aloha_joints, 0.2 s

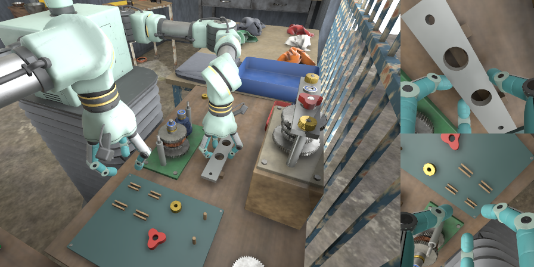R joints 112 57 -94 132 -109 114 30, 353 -250 152, 0 0 -100, -99 -12 0, 44, tips 0 -30 146, 26 15 146, -26 15 146. L joints 90 7 -92 85 -125 106 43, 500 -39 33, 2 0 -100, 100 -3 2, 45, tips 0 37 146, 21 -17 144, -20 -17 144. Torso joints 259. Base. Camera 620 -465 494, -29 69 -66, 93 37 -2
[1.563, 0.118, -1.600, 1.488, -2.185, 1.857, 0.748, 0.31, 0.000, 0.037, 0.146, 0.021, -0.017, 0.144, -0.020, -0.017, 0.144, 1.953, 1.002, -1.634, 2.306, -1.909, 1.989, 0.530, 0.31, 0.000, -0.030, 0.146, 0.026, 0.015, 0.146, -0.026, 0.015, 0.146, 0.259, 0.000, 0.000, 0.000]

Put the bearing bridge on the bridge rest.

[1.541, 0.120, -1.594, 1.502, -2.224, 1.858, 0.760, 0.21, 0.000, 0.020, 0.141, 0.013, -0.008, 0.140, -0.013, -0.007, 0.140, 1.955, 1.002, -1.634, 2.305, -1.907, 1.990, 0.529, 0.31, 0.000, -0.029, 0.146, 0.025, 0.015, 0.146, -0.026, 0.015, 0.146, 0.259, 0.000, 0.000, 0.000]
